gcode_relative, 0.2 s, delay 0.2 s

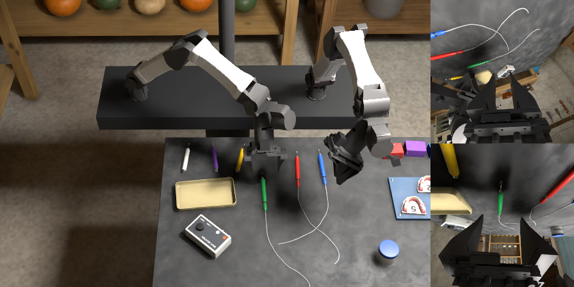R 384 117 72, 59 5 -81, -2 100 5, 75. L 504 309 197, 26 -56 -79, 96 6 27, 29. Camera 1420 18 1496, -62 -3 -78, -2 100 -2

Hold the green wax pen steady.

T1 G91 G1 X-1.5 Y-0.4 Z-11.3 A-0.8 B1.0 C0.6 S45.0
